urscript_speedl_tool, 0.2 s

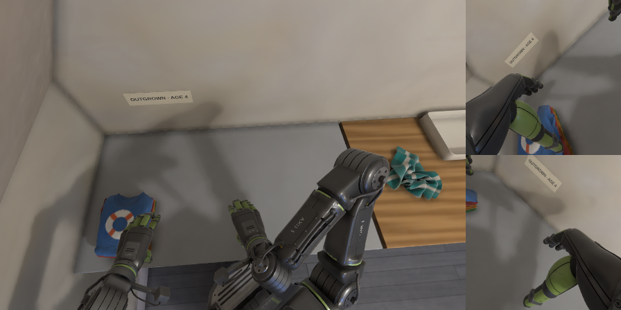R 18 691 123, -9 98 15, -30 -17 94, 96, tips 15 -12 123, 21 105 125, 4 106 126, -13 107 122, -28 105 102. L -230 685 86, -4 97 25, -7 24 -97, 96, tips 15 13 123, 21 -106 124, 4 -107 126, -12 -107 122, -28 -104 103. Base. Camera 920, 0 89 46, 100 0 0

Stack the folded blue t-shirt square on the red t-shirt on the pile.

halt
